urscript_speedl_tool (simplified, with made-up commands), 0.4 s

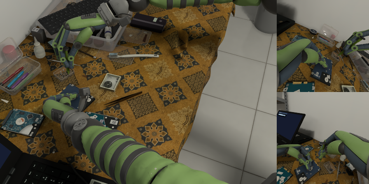R -187 611 595, -38 82 -43, -91 -42 1, 0, tips 15 36 146, 22 47 144, 5 50 144. L -191 694 544, 9 57 82, 100 -3 -8, 0, tips 16 -32 146, 15 -49 144, 6 -34 82. Camera 1453, 0 78 63, 100 0 0

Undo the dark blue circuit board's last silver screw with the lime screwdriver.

right: speedl(in_tool([-0.019, -0.017, 0.033, 0.03, -0.02, -0.06]), a=5)
right: rq_move(255)
right: set_thumb([-0.003, -0.002, 0.001])
right: set_index([0.000, 0.000, 0.000])
right: set_middle([0.000, 0.000, 0.000])
left: speedl(in_tool([0.003, 0.000, 0.000, 0.00, 0.00, 0.00]), a=5)
left: rq_move(255)
left: set_thumb([0.000, 0.000, 0.000])
left: set_index([0.000, 0.000, 0.000])
left: set_middle([0.000, 0.000, 0.000])
